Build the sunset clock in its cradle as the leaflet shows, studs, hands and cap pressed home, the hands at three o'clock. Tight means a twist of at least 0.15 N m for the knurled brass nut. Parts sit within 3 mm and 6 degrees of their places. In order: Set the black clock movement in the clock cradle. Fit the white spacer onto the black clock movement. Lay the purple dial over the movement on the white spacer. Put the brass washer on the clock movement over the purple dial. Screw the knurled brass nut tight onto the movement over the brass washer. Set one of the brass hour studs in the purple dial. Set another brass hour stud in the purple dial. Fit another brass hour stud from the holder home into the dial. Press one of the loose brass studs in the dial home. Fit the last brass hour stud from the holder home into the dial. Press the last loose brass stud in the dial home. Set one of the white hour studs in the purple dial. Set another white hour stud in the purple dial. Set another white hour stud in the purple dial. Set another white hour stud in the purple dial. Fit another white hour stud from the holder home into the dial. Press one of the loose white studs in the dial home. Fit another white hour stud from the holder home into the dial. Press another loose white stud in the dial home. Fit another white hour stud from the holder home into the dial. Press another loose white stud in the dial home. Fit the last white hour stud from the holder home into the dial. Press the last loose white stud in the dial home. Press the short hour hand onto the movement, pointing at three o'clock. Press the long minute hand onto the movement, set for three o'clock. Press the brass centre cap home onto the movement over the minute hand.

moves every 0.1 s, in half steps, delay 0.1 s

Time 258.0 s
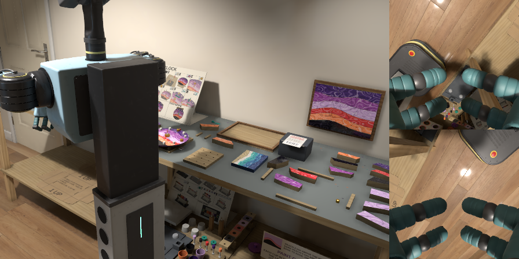C522 R381642578500600500501500400014t519485609i519515609m481515609r481485609e441573623 L342647589500600500499500600014t519515609i519485609m481485609r481515609e325571516

hold
hold
hold
hold
R515500516500502500500 L497492480500492500500
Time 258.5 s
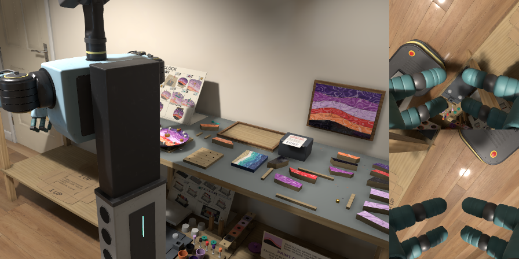C522 R380642577500600500502500400014t519485609i519515609m481515609r481485609e440573623 L341647587500600500498500600014t519515609i519485609m481485609r481515609e325571515

R533502538501504502500 L488488459500484500500
R556504571500508503500 L480480432500474500500
R574506594500510503500 L475474413500466500500
R590506610500512503500 L472470400500460500500
R599508616502514503500 L470468394499458498500
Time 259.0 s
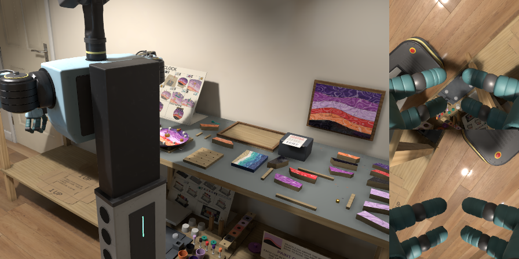C522 R390643591498600499497499400014t519485609i519515609m481515609r481485609e461573627 L337643575500600501481499598014t519515609i519485609m481485609r481515609e317567501

R608508614502514503500 L467468391497458500500
R615508608502514503500 L467468391497458500500
R625508597501514502500 L467468391497458500500
R635508584501514502500 L467468391499456498500
R644508570501516502500 L469468392497458500500
